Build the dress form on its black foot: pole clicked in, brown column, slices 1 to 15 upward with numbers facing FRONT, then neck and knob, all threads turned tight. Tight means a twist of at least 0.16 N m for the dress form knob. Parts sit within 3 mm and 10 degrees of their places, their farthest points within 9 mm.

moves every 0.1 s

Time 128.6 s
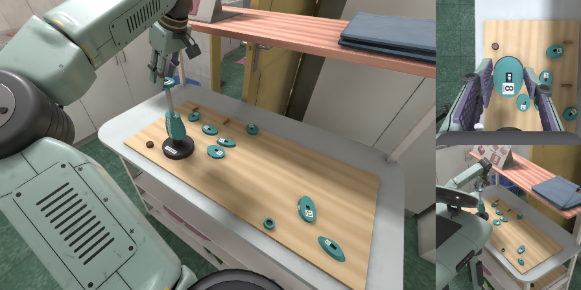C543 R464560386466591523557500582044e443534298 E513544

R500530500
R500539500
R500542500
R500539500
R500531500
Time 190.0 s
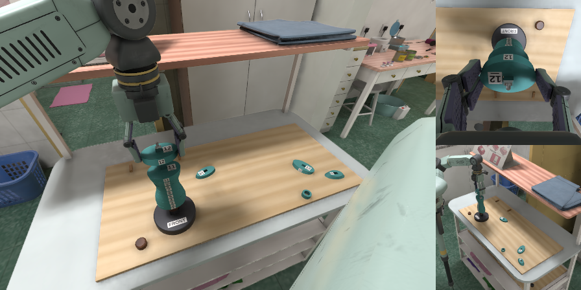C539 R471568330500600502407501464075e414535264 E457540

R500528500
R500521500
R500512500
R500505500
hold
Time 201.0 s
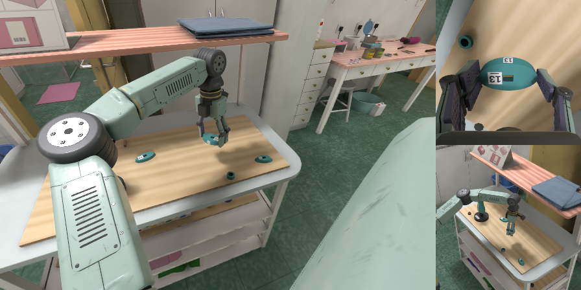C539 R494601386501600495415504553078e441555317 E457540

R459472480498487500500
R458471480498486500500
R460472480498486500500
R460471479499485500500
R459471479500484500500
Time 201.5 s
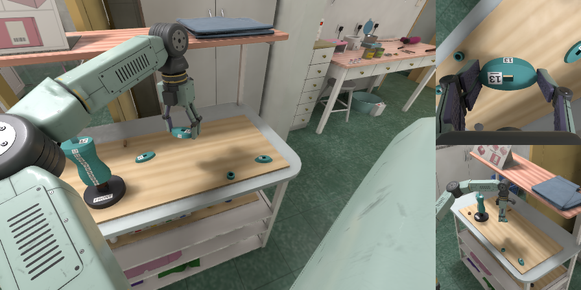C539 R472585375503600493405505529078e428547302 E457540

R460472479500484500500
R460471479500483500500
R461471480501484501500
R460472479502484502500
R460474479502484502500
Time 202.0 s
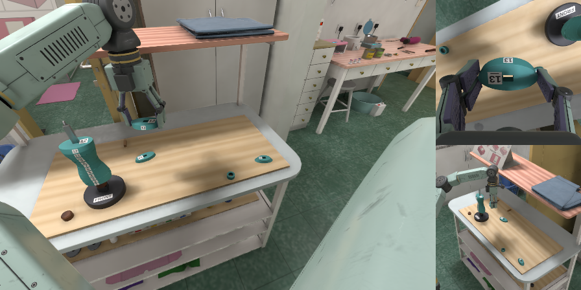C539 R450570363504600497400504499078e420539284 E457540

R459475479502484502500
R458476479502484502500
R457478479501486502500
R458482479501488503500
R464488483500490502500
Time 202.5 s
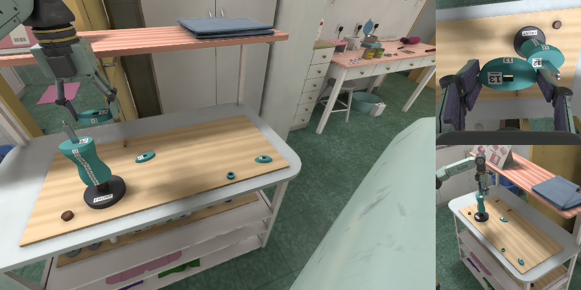C539 R428557351500600501404501472078e417533269 E457540

R472493486499493501500
R483497492499496501500
R491499496
hold
hold
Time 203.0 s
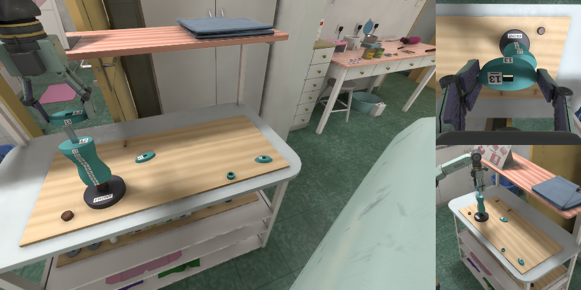C539 R419555347499600500406499465078e416532265 E457540

hold
R493501502
R486501504
R482504506501499500500
R482506506
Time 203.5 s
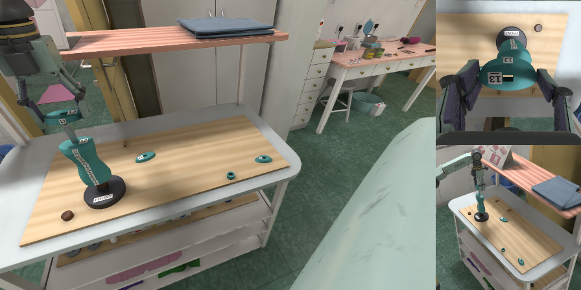C539 R414556348499600501407500464078e416533266 E457540

R488507504
R496509502
R500510500
R500510499
R500509500
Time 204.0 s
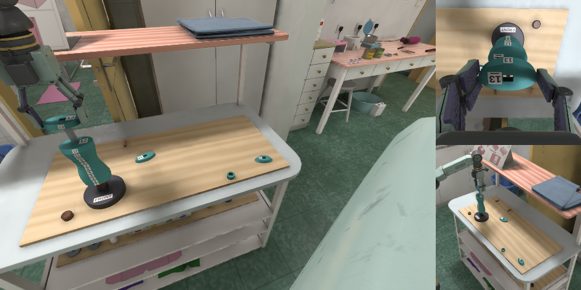C539 R411561349499600501407499464078e414536266 E457540

R500510500
R500514500
R500518500
R500522500
R500523500
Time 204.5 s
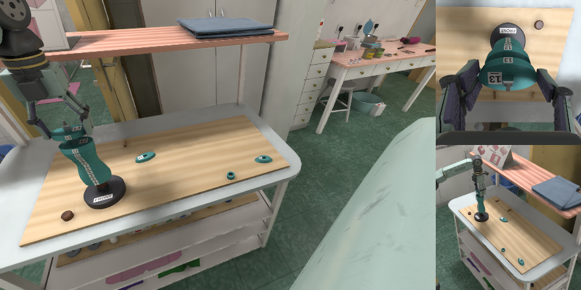C539 R411568349499600501407499464078e412539264 E457540

R500518500
R500510500
R500505500
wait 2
R500500500
hold
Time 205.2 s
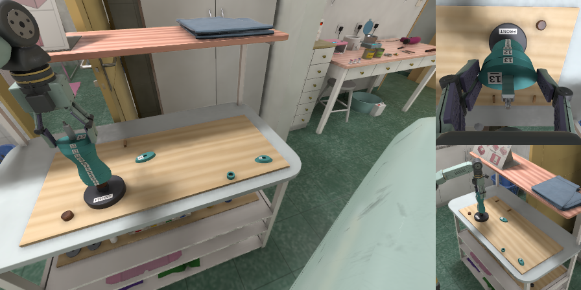C539 R411575349499600501407500464078e410542263 E457540

hold
hold
R500500500500500500516
hold
hold
hold
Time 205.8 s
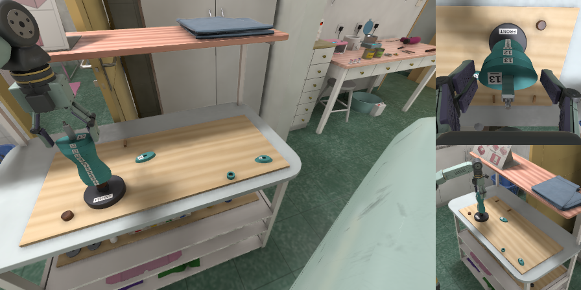C539 R411575349499600501407500464093e410542263 E457540

hold
hold
R500498500
R500491500
R504482496499503500500
R513476487497509500500
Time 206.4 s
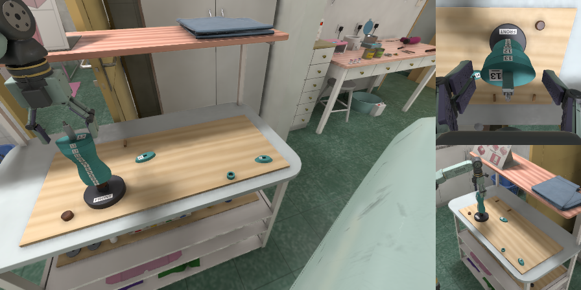C539 R411571349499600501406499466094e412540263 E457540

R523480479496515500460
R534494474496518500460
R540509474497519501460
R540519481498519501461
R536524491498519501500
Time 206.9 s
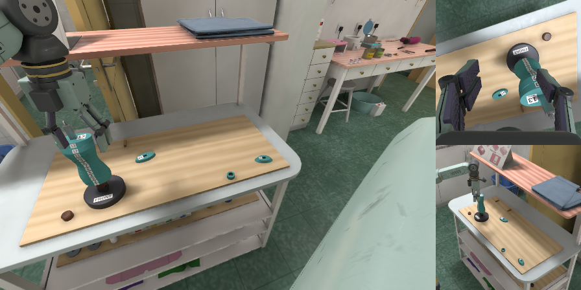C539 R429569337496600496400496497075e411539257 E457540

R532528501498520500500
R526528509498519500500
R521529517498520500500
R515527523498519500500
R511528528498519500500
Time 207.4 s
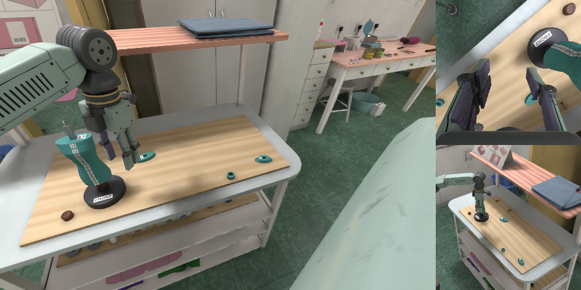C539 R442585343493600494406496534052e410546267 E457540

R506527532497519501500
R501526536496519502500
R498525540495518503500e514508539
R493525543494518504500e520500539
R489524545494517505500e524501540
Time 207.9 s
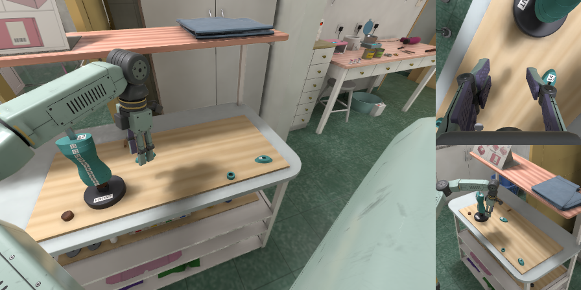C539 R442599363487598488424498565052e416551288 E457540

R485524546493516506500
R482524545492515508500
R480524542492514510500
R480522536493513511500
R484520527494510510500
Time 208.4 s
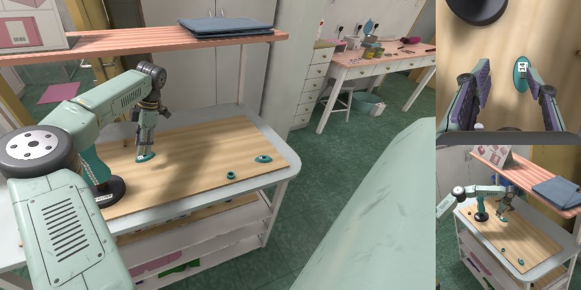C539 R433612386469592478444501583052e433557311 E457540

R489516517496507508500
R493511508498504506500
R497506503500502503500
hold
R500500500
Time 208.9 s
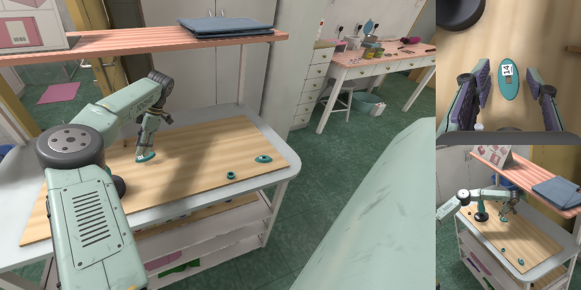C539 R430617391459588476450500587052e438560316 E457540

hold
hold
R500506500
R500512500
R500516500
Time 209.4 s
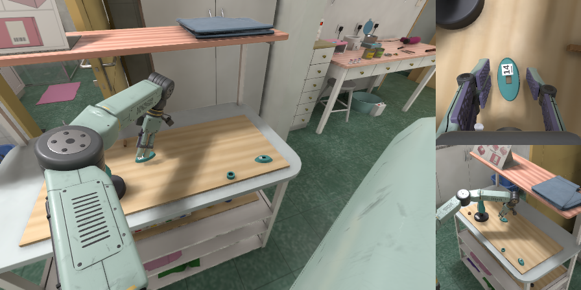C539 R430620391459588477450500587052e437561316 E457540

R500515500500500501493
R500512500
R500508500500500500500
hold
R500501500
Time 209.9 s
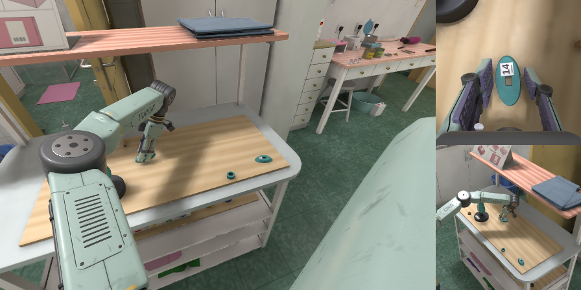C539 R430625391459588477450500587045e437564317 E457540

R500500500500500500488
hold
hold
hold
hold
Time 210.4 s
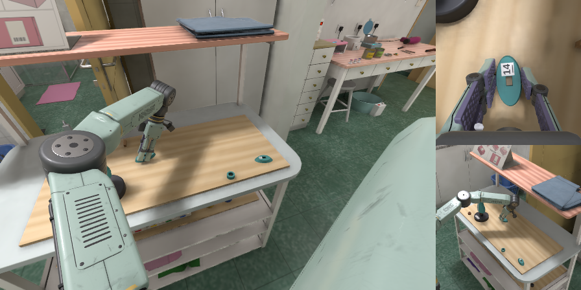C539 R430625391459588477450500587036e437564317 E457540

R500500500500500500495
hold
hold
R500492500
R501484499500499500500
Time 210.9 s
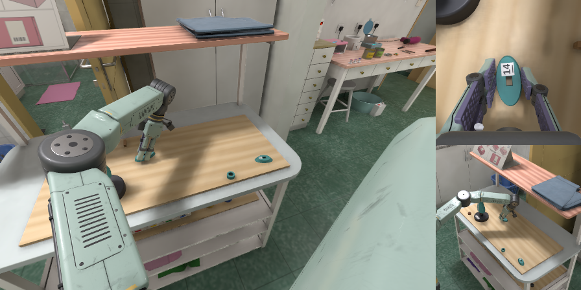C539 R430623391459588477450500587036e437563316 E457540

R503477496501493499500e504483499
R505476492501487498500e504482497
R507479488502483498500e500486496
R509486486503482498500
R510491485503481497500
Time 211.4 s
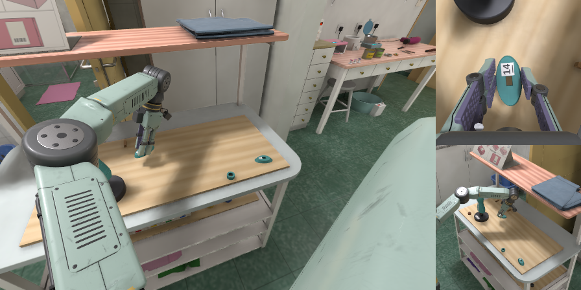C539 R434613385469590471429498570036e437556314 E457540

R510494485503481497500
R510495486503482498500
R509495486503482499500
R509495486503481499500
R509495487503481498500
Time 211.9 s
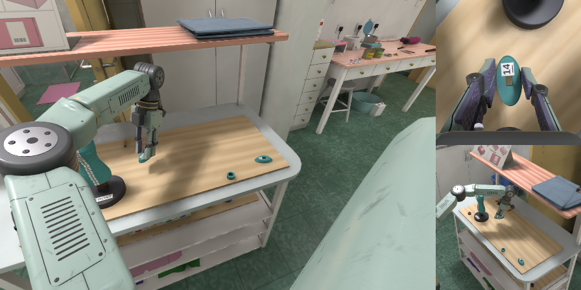C539 R439610377482593468409497541036e432554309 E457540

R508496488503481499500
R508495488503482499500
R507494489503482500500
R507494490503481500500
R506493491503481500500
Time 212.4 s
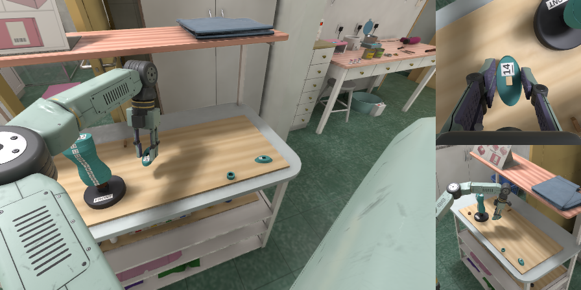C539 R443607371494595470400496507036e426552303 E457540

R505492490503481500500
R505491492502481500500
R504491493502481500500
R502490493501481500500
R502489493501481500500
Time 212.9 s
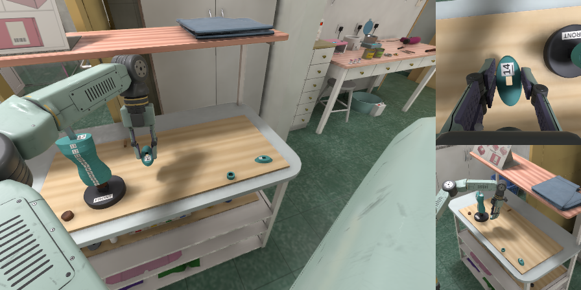C539 R445602367503596473404495471036e423548296 E457540

R501487495501481501500e495496490
R500487496501482501500
R499487496500482500500
R497485496500481500500
R496483497500481500500
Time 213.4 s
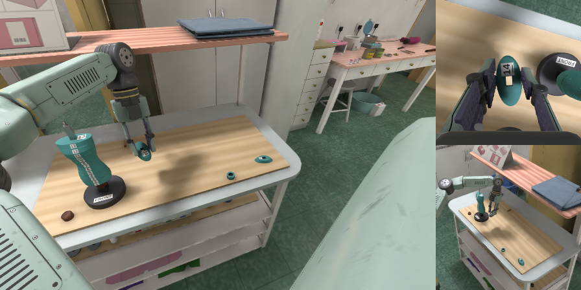C539 R445595365510597477418495442036e421544291 E457540

R495482498500481500500
R494482498500481499500
R493481498500482499500
R491480499499481499500
R490479500499481498500
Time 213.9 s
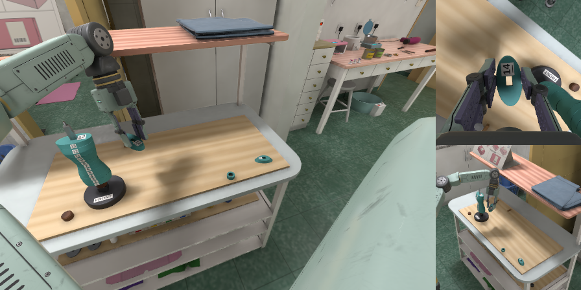C539 R441584364520596482447496415036e421539286 E457540

R488478500499481498500
R487478499500482498500
R485476500500482497500
R483475500500481496500e499498495
R482475500500482496500e499499495
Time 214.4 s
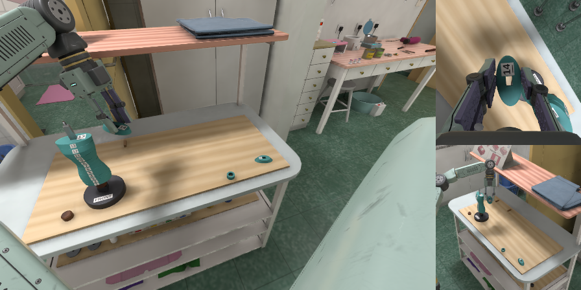C539 R433571364531595491480497402036e421536282 E457540

R480474499500482496500
R479473499500482495500
R477475497501482495500
R475476496501482494500
R475478493501484494500
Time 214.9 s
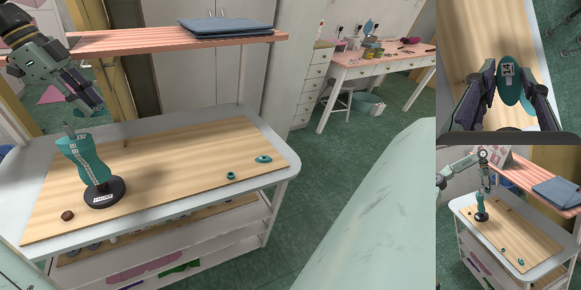C539 R421558362540592503510499401036e421534279 E457540

R479483491502487494500
R483488490502489495500
R490494493501493497500
R495498496500497498500
R499500498
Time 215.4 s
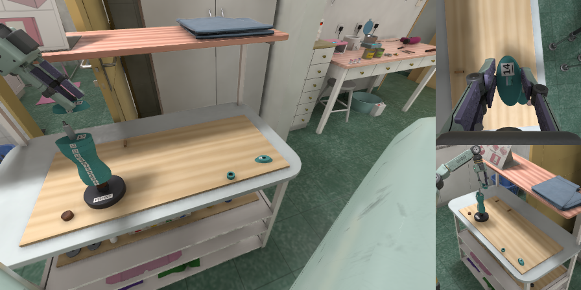C539 R414552358546588513527500404036e419533274 E457540

hold
hold
hold
R498501493e495503491
R495502485e491506483
R494503481500499500500e490506479
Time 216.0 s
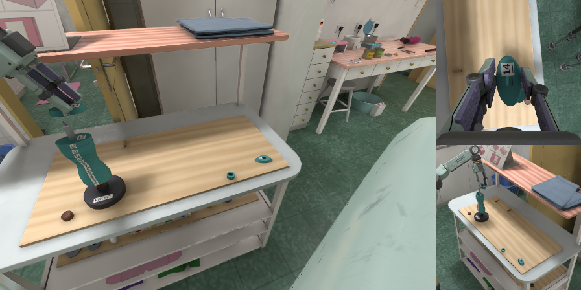C539 R413553356546588512527500404036e417535270 E457540

R495506482
R498508490
R499510497500500500500
R500511500
R500511500
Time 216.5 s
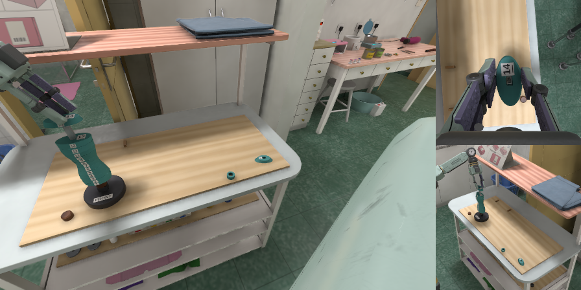C539 R412557350545588513528500404036e413537264 E457540

R500510500
R500512500
R500517500
R499522500
R499519500
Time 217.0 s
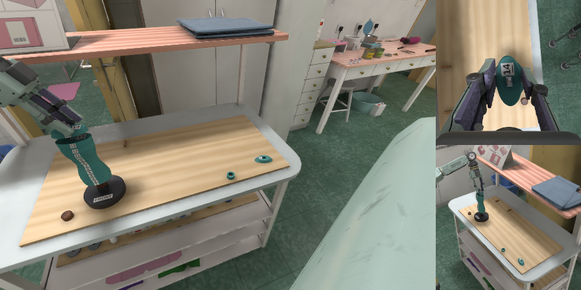C539 R411566350545588513528500404036e411540261 E457540

R500511500
hold
R500501500
hold
hold
R500501500500500500515
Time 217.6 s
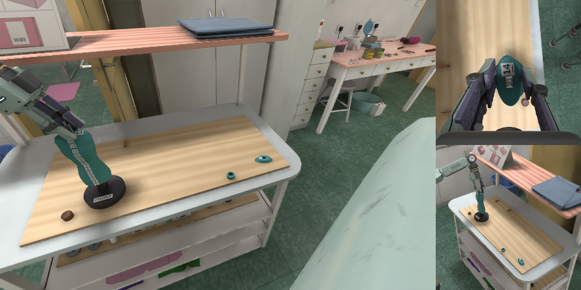C539 R411569350545588513528500404036e410541260 E457540

hold
R500500500
hold
hold
hold
R497497499
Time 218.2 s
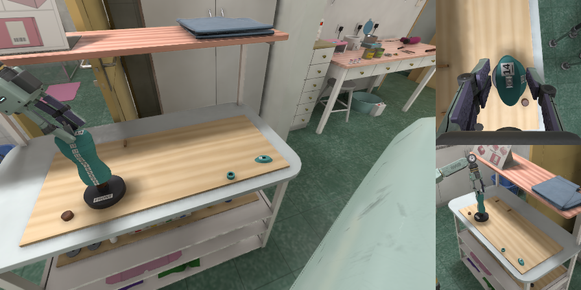C539 R411569350545588513528500404051e410541260 E457540

R492492498
R495488499500500503500
R506487502499500507500
R523491506498499511500e504493502
R540497511498499514500e502499505
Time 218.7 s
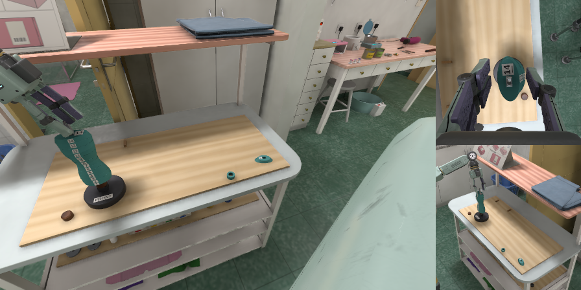C539 R414563351537592512528501404051e412538261 E457540

R549503514498499515497e503499511
R552505515497499514500e505498518
R551507516497499513500e506501525
R550510516498500512500e510499528
R551512516498501511500e512501533
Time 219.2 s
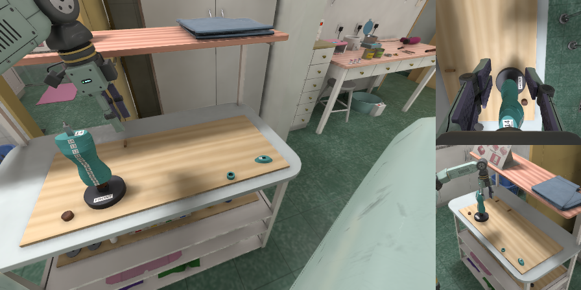C539 R442567359511599507529504404048e416537272 E457540

R550512516498500510500e516499535
R551514516498500510500e521494534
R550515515498501509500
R549516515498502508500e524500537
R550518515498502507500e525509541
